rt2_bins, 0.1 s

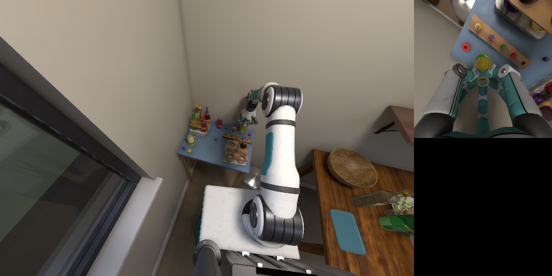R 711 -21 134, 0 0 -100, 50 87 0, 19, tips 0 -17 145, 16 -5 145, 10 14 145, -11 15 145, -17 -6 145. Base. Camera 15 194 945, 55 6 -83, 10 -99 0

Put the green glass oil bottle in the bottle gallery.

0 123 137 139 128 128 132 248 128 128 128 128 128 128 128 128 128 128 128 128 128 128 128 128 128 128
